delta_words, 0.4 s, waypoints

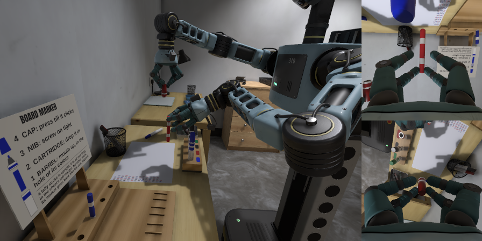R -54 124 737, 0 100 0, -94 0 -35, 16, tips 19 -16 109, 19 16 109, -19 15 130, -19 -14 129. L -19 226 605, -87 50 2, -2 0 -100, 30, tips 19 23 131, 19 -23 131, -19 -11 128, -19 12 128. Base. Camera 415, 2 34 94, 100 -4 0

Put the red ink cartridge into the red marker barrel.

R right 0 tipaway 0 open 1t500500500i500500500m500485493r500514493 L right 79 away 61 cw 1 close 1i500500500m500514493r500486493 B500500500
